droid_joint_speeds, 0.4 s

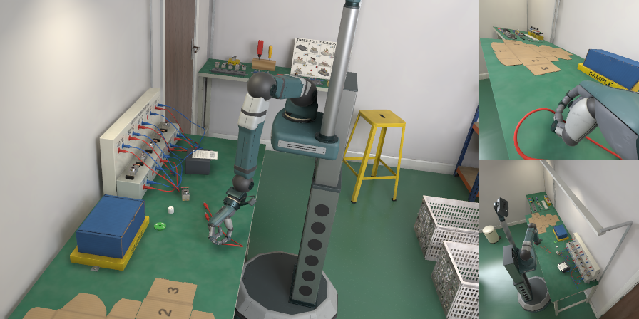R joints -67 67 110 -42 41, 239 512 825, -27 39 -88, 82 58 1, 0, tips 18 42 107, 20 54 108, 6 45 63. Torso joints 769. Base. Camera -4 1718 1824, 15 -87 -47, -97 -21 8

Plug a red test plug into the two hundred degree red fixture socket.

[-0.08, 0.24, -0.45, -0.03, 0.47, 1.00, 0.000, 0.000, 0.000, 0.000, 0.000, 0.000, 0.000, 0.000, 0.000, 0.000, 0.000, 0.000, 0.000]
